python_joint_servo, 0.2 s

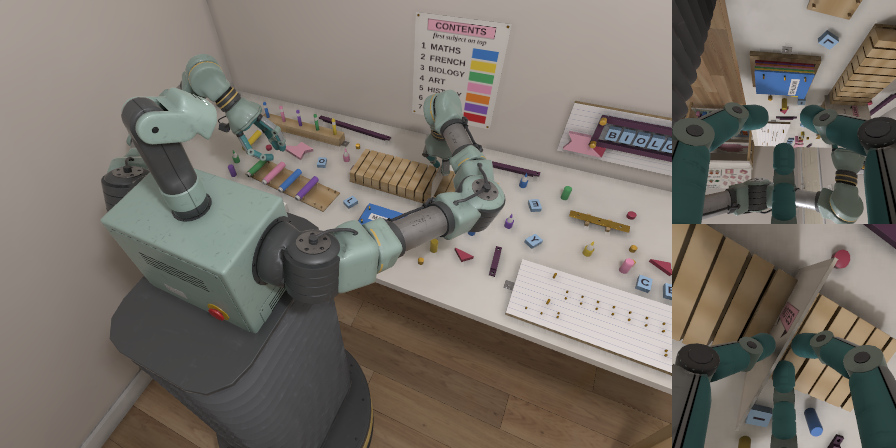R joints 75 37 -70 78 -146 105 -85, 637 -263 115, 24 -1 -97, 0 -100 1, 16, tips 0 -16 146, 13 8 147, -14 8 147. L joints 67 45 -40 131 -115 110 83, 381 108 272, 6 -57 -82, 82 50 -29, 29, tips 0 23 147, 19 -11 147, -20 -11 147. Torso joints 365. Base. Camera -272 -497 996, 52 36 -77, 46 -88 -10
right.servo_j([1.306, 0.638, -1.227, 1.366, -2.553, 1.835, -1.480])
right.gripper.move(0.016)
right.move_thumb(0.000, -0.016, 0.146)
right.move_index(0.013, 0.008, 0.147)
right.move_middle(-0.014, 0.008, 0.147)
left.servo_j([1.162, 0.784, -0.700, 2.289, -2.012, 1.912, 1.448])
left.gripper.move(0.029)
left.move_thumb(0.000, 0.023, 0.147)
left.move_index(0.019, -0.011, 0.147)
left.move_middle(-0.020, -0.011, 0.147)
torso.move(0.365)
base.move(0.000, 0.000, 0.000)

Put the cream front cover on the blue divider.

right.servo_j([1.299, 0.637, -1.225, 1.364, -2.555, 1.827, -1.477])
right.gripper.move(0.006)
right.move_thumb(0.000, -0.012, 0.146)
right.move_index(0.009, 0.006, 0.147)
right.move_middle(-0.009, 0.005, 0.147)
left.gripper.move(0.030)
left.move_index(0.020, -0.011, 0.147)
left.move_middle(-0.020, -0.012, 0.147)
